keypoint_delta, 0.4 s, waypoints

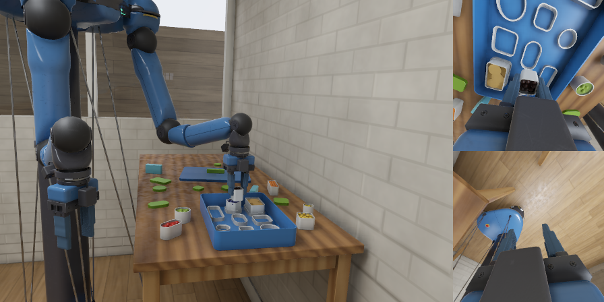R -313 327 683, 1 100 0, -35 0 -94, 56. L 50 333 1082, 0 100 1, -94 0 -35, 35. Base. Camera 434, 1 18 98, 100 -4 0

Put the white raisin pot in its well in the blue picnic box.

R500500500 L527511383532500514469501485 B500500500
